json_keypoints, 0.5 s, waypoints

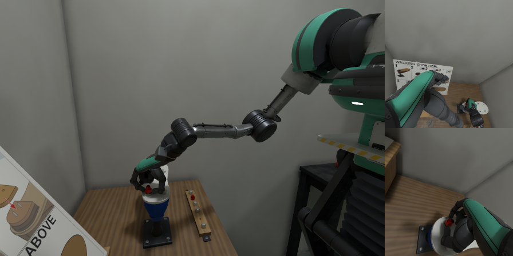R 521 -248 169, -1 0 -100, 87 -49 -1, 13, tips 17 27 107, 18 65 109, 6 45 64, -10 42 58, -21 41 52. L 497 30 646, -4 -73 -68, -93 -22 29, 96, tips 15 12 123, 21 -106 124, 4 -106 125, -13 -107 122, -28 -104 102. Base. Camera 514 262 494, -23 -94 -24, -97 23 2
{"right": {"points": [522.4, -247.4, 288.9, 507.3, -239.6, 169.0, 535.7, -255.8, 168.8], "thumb": [17.3, 27.1, 107.0], "index": [18.3, 65.0, 108.5], "middle": [6.3, 44.6, 64.2], "ring": [-9.7, 41.7, 57.6], "little": [-21.3, 41.3, 52.3]}, "left": {"points": [501.9, 117.8, 727.5, 443.6, 16.9, 663.0, 551.4, 42.9, 629.0], "thumb": [15.0, 12.0, 123.1], "index": [21.1, -105.6, 124.2], "middle": [3.9, -106.2, 125.3], "ring": [-12.6, -106.9, 121.5], "little": [-28.1, -104.4, 102.2]}, "base": [0.0, 0.0, 0.000]}

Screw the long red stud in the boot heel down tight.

{"right": {"points": [525.3, -246.1, 289.6, 510.0, -255.5, 169.8, 538.4, -237.7, 169.4], "thumb": [17.3, 27.1, 106.5], "index": [17.3, 66.5, 107.5], "middle": [6.3, 43.6, 73.2], "ring": [-9.7, 41.0, 61.9], "little": [-20.4, 38.3, 56.9]}, "left": {"points": [502.3, 118.1, 727.8, 444.0, 17.1, 663.1, 551.7, 43.4, 629.0]}, "base": [0.4, -0.1, 0.000]}
